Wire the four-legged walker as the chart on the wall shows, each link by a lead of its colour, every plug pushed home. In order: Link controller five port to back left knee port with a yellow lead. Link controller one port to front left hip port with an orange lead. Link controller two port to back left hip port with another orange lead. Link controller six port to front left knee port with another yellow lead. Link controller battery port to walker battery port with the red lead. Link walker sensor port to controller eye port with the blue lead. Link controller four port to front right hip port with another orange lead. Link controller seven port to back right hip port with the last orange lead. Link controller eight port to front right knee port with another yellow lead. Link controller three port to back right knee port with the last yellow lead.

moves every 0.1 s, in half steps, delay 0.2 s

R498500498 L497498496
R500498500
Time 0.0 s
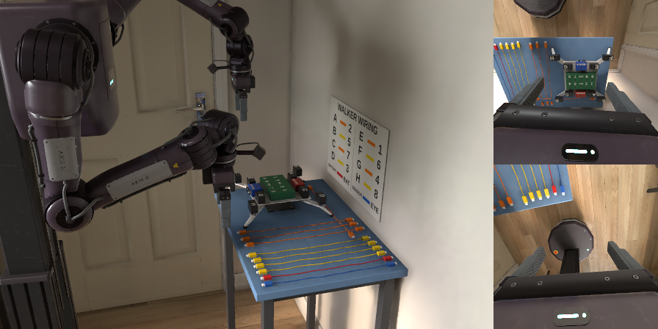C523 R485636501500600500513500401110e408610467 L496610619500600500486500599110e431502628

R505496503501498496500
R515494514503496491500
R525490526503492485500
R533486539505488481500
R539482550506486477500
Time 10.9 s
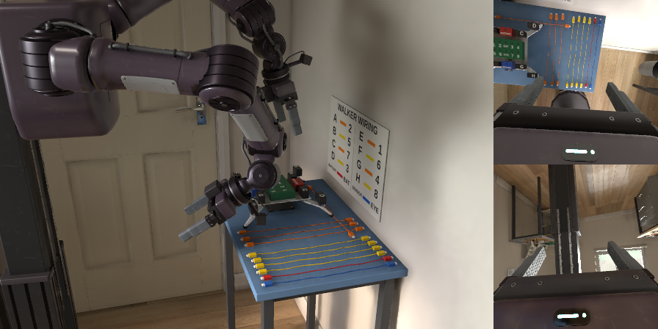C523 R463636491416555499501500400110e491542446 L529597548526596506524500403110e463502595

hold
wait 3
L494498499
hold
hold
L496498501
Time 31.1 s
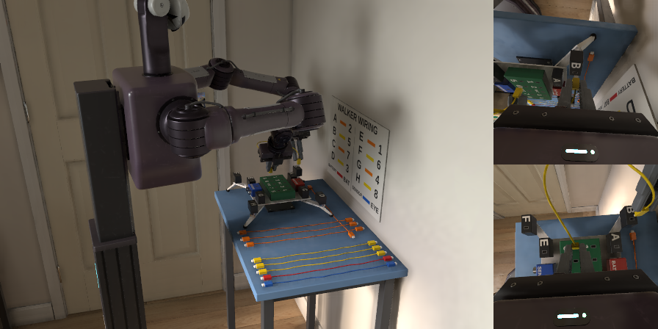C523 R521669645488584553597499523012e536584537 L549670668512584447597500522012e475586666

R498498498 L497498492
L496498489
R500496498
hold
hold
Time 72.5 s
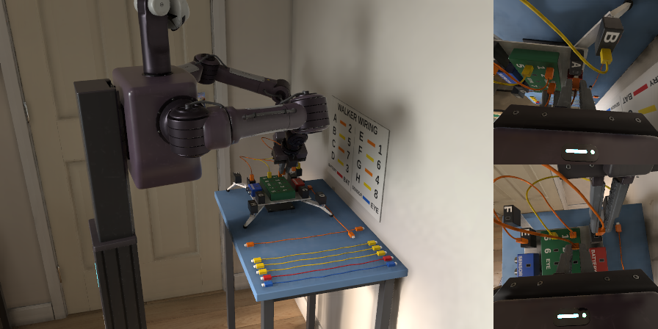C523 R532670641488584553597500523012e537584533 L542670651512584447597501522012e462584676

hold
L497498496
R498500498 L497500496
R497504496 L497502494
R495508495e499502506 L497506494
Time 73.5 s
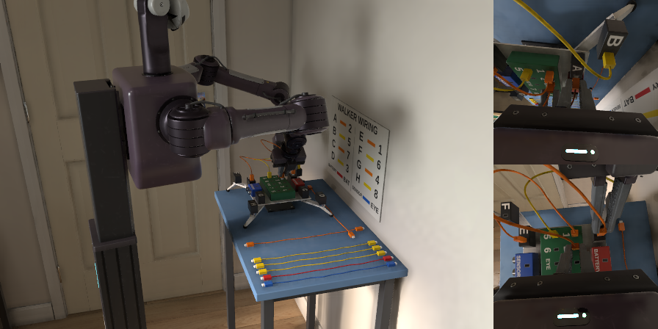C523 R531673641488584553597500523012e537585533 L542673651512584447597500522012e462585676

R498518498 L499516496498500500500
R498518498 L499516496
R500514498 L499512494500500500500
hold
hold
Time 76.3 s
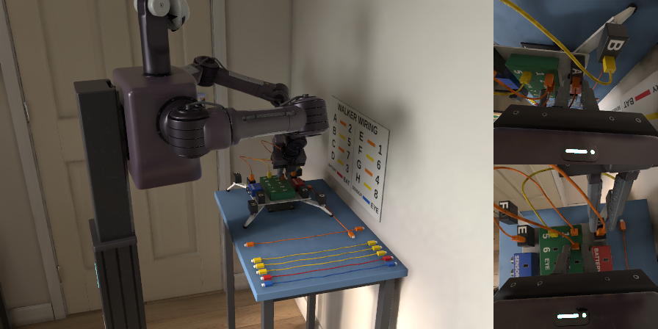C523 R532672640487584553597500523019e538585531 L542672652512584447597500523019e461584676

R509418448498500498500e510442452 L503414530511508502500
R510414443493500497500 L517406517521514504500
R509416435487504498500 L526404510527518505500
R506426428484510499500 L531406503529522505500
R495456426481518497500 L530416495529524503500e565426421
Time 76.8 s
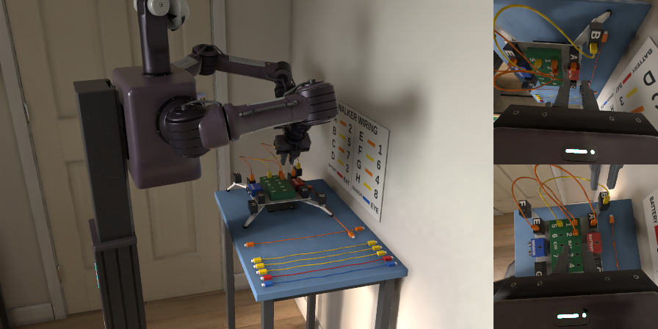C523 R535652626489586550598499522019e540570517 L544651660507589455599500516019e467569671

R484490422479526498500e494470477 L526428487529524501500e554434424
R478508423479530498500 L519446478526526499500e543454433
R479516427480530500500 L514468467522530500500
R479518429480530502500 L511486457518532499500
R479518429480530502500 L508496452518532497500
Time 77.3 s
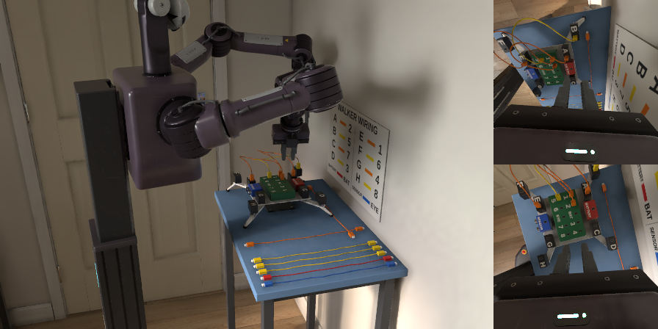C523 R532646606500594535600500500019e539562509 L551631657498598479600500492019e478553653

R479518427480532503500 L505502448515532495500
R479516427480532503500 L505502446515534495500
R479516427481530505500e500496488 L504502444515534495500
R479516427483530507500e500498486 L505502446513532494500
R479516429483530507500e499498484 L505504448513532492500
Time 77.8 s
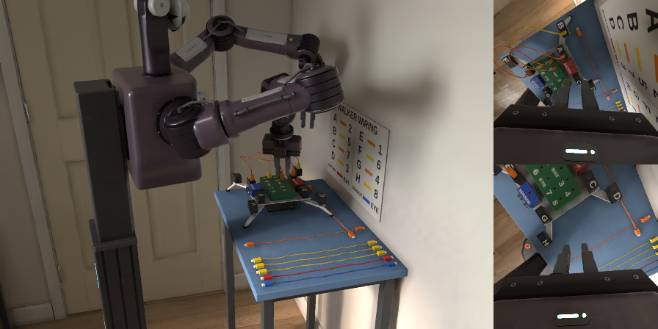C523 R526651586505598517595500470019e539561505 L554631644498600496592501460019e480548647

R479518429481530507500e496486487 L505504446513534492500
R479518429483530509500e495490481 L503502449512532490500
R479516429484532511500e501506471 L505502448510532490500
R479518429484532513500e503514469 L503502449510534490500
R482520430484530513500e501514469 L505502448510534488500
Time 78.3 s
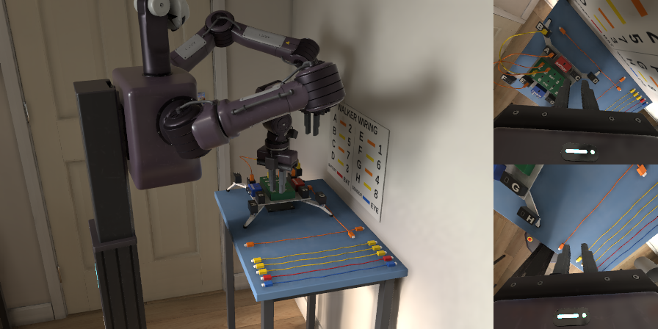C523 R521656566500600500582500443019e538560498 L556632629506599508575500434019e480545643

R481520438484528515500e496500478 L505504448510532486500
R481522449483526517500e498500490 L503504451508530488500
R483526460483524519500 L501500461506526491500
R482530469483524521503 L501500473503520491500
R486530476483522521500 L500500488
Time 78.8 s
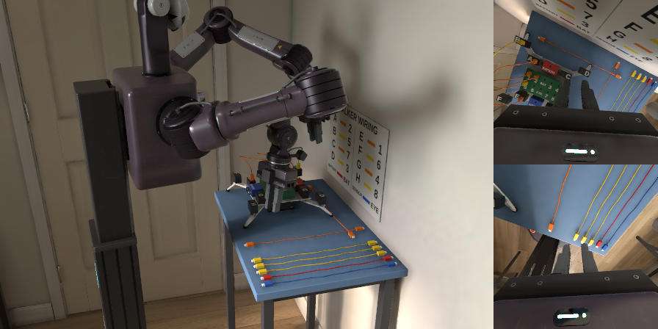C523 R516662549483598486563500423019e538563492 L557633615520597513551501414019e480542640

R485532482482520524500 L498500498500502498500
R486534488484518527500
R487534494484518527500
R485534497484518527500
R485536497487516529500
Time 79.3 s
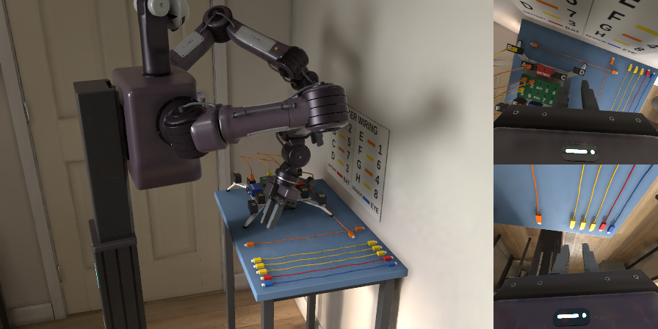C523 R512671544457587478546500411022e541573496 L558633613524596512545500411019e479542640

R487536496489516528500e506540532
R487536496489518528503
R487536496489518530500
R487536496491516530500
R489528498494512523500
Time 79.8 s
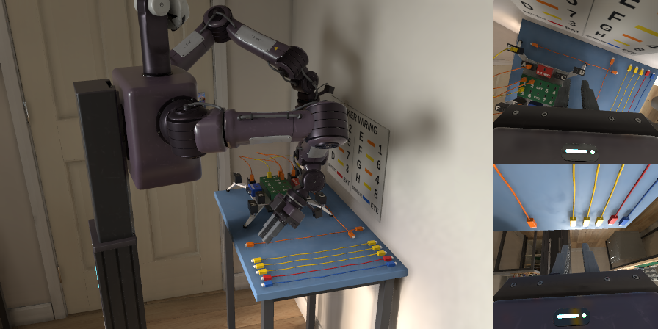C523 R509681543430568477531500405022e543586503 L558633613524596512546500411019e479541640

R492518499497510515500
R494508499499506506500
R496502499
R496500499500500500500 L498498498
hold
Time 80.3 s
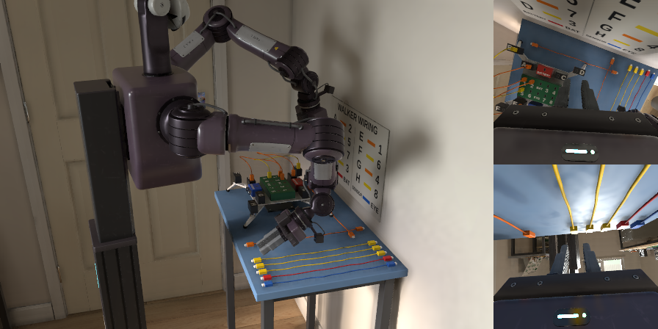C523 R508687542418555482522500402025e542592507 L558633613524596512546500411019e479541640

hold
R498498500
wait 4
R498500500
R498500502 L498496498
hold
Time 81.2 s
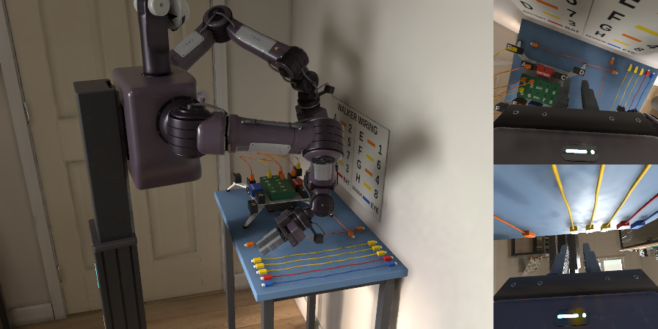C523 R508687542418555482522500402025e542592507 L558633612524596512546500411019e479541640

hold
hold
R496502499500500500494
R496508499
R496512499498498500500
R496514499
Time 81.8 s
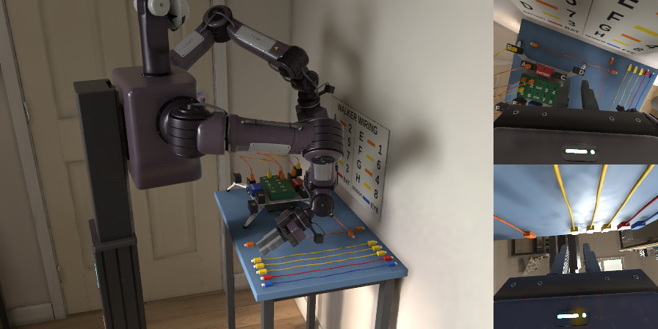C523 R507688543418555482522500402025e542593507 L558633612524596512546500411019e479541640

R496516501
R494516501
R496516499
R498514498
R496510501
